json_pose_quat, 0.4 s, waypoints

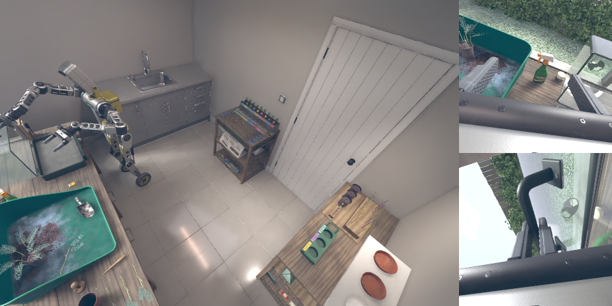R 717 -95 417, 94 -4 -35, -34 9 -93, 12. L 538 332 411, 97 6 -25, 6 -100 0, 110. Base. Camera 597 1802 1475, -59 -35 -73, -60 79 11
{"right": {"position": [0.717, -0.095, 0.417], "rotation": [0.411, -0.546, 0.613, -0.396], "gripper": 0.012}, "left": {"position": [0.538, 0.332, 0.411], "rotation": [0.019, -0.790, -0.025, -0.613], "gripper": 0.110}, "base": [0.000, 0.000, 0.000]}

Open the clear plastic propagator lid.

{"right": {"position": [0.755, -0.101, 0.409], "rotation": [0.420, -0.550, 0.602, -0.399], "gripper": 0.008}}
